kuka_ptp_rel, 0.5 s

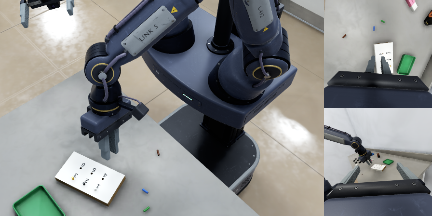R joints 39 10 0 120 71 80 51, 410 -235 227, 53 84 -7, 82 -53 -20, 110. L joints -44 37 -29 99 -24 48 -43, 495 113 89, 23 21 -95, 95 18 26, 17. Torso joints 482. Camera 681 494 777, -41 -45 -79, -74 67 0

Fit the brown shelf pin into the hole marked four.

R: PTP_REL {A1 0.00, A2 0.08, A3 0.00, A4 -0.02, A5 0.01, A6 -0.02, A7 -0.05}
L: PTP_REL {A1 -12.81, A2 2.31, A3 -5.85, A4 10.87, A5 -11.98, A6 1.95, A7 4.27}
L: GRIP(22.1)
